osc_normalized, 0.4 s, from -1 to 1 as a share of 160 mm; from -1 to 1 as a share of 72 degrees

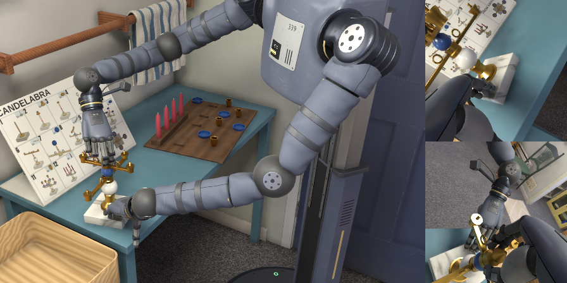R 546 -186 197, 0 0 -100, 2 100 0, 22, tips 15 28 125, 24 65 126, 6 65 125, -10 40 66, -21 39 59. L 527 -68 32, 13 -15 -98, -13 98 -17, 96, tips 15 12 123, 21 -106 124, 4 -106 125, -13 -107 122, -28 -104 102. Base. Camera 735 935 882, -36 -79 -49, -91 40 3

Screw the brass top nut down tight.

[-0.003, -0.001, 0.002, 0.000, 0.000, -0.007, 0.89, 0.008, 0.074, -0.023, -0.005, -0.030, -0.010, 0.000, -0.024, -0.010, 0.000, 0.000, -0.020, 0.001, -0.002, -0.013, 0.000, 0.000, 0.000, 0.000, 0.000, 0.000, -1.00, 0.000, 0.000, 0.000, 0.000, 0.000, 0.000, 0.000, -0.005, -0.006, 0.000, 0.000, 0.000, 0.000, 0.000, 0.000, 0.000, 0.000, 0.000]
